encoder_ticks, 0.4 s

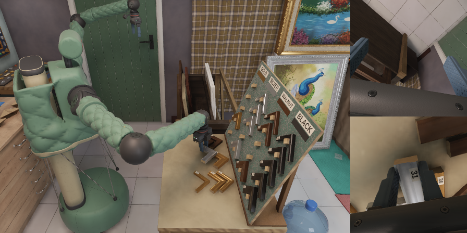R joints -36 99 25 116 85 -72 107, 622 -572 791, 11 -6 -99, 96 27 9, 30. L joints 150 60 -120 108 124 -104 45, 608 377 1240, 0 0 -100, 0 100 0, 110. Torso joints 511. Base. Camera -27 -1444 1689, 40 75 -54, 88 -47 -1
1635,3174,2329,3370,3011,1228,3265,30,3755,2726,680,3277,3453,868,2556,110,511,0,0,2048

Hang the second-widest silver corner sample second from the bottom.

1642,3132,2365,3406,2805,1252,3328,0,3754,2727,679,3278,3452,870,2556,110,513,0,0,2048
